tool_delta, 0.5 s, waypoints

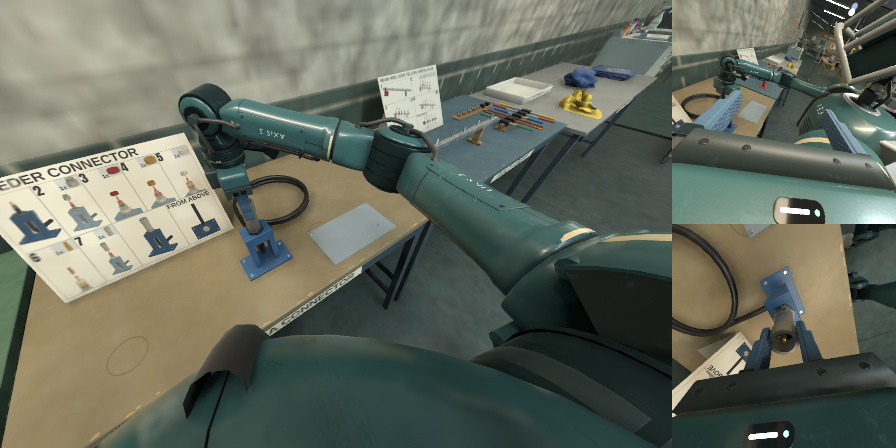R -199 340 370, 0 100 0, 42 0 -91, 34. L -285 43 -39, 68 7 73, 73 -9 -67, 110. Base. Head -21 47. Camera 541, 0 73 69, 100 0 0

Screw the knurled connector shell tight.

R500500501500500515466 L500500500 E500500
